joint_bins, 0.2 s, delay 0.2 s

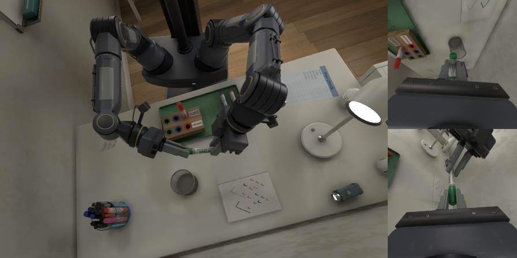R joints -34 51 -35 54 77 67 35, 637 116 222, 23 91 -35, 58 16 80, 16. L joints 15 41 45 40 -24 90 -73, 624 201 221, 26 -48 -84, 96 14 22, 15. Torso joints 277. Base. Camera 776 246 774, -35 -18 -92, -6 98 -17

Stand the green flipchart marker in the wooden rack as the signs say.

128 128 128 128 128 128 128 0 130 128 128 127 129 129 126 0 128 128 128 128
